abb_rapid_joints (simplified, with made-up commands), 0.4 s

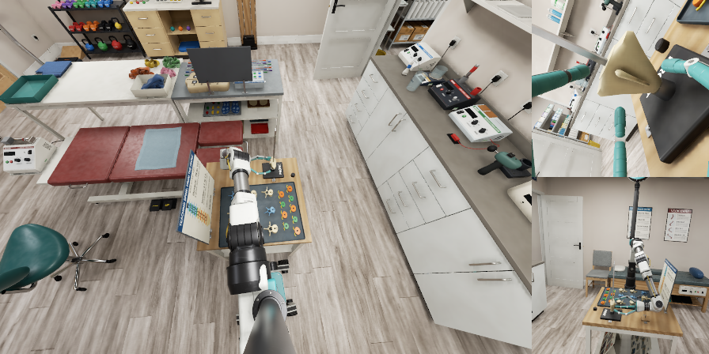R joints -1 82 -61 45 -106 106 144, -139 -772 892, -100 3 -8, 8 -6 -99, 83, tips 0 -49 200, 55 31 200, -27 15 200. Torso joints 393. Base. Head -98 60. Camera -22 -81 1902, -7 -49 -87, -99 14 0
MoveAbsJ [-0.5,82.2,-60.6,44.9,-106.3,106.4,144.3], v10, fine, tool0;
g_MoveTo 82.9;
Set_thumb [0.0,-49.2,199.9];
Set_index [54.6,31.3,199.6];
Set_middle [-27.4,15.2,199.9];
Set_torso [393.2];
Set_base [0.0,0.0,0.0];
Set_head [-97.9,59.7];

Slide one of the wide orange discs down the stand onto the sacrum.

MoveAbsJ [2.2,86.7,-58.4,52.4,-103.2,107.9,148.1], v150, fine, tool0;
g_MoveTo 82.6;
Set_index [54.5,31.3,199.6];
Set_middle [-27.0,15.1,199.9];
Set_base [-0.1,0.0,0.0];
